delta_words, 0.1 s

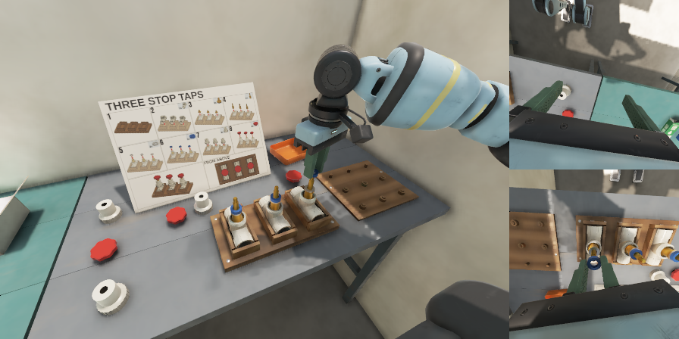R 135 289 364, 0 100 0, -79 0 -61, 24. L -320 251 12, 0 100 0, -93 0 -37, 110. Base. Camera 1247, 0 62 78, 100 0 0

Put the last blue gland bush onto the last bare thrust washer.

R right 1 down 9 near 1 tipnear 1 close 24 L right 0 B500500500
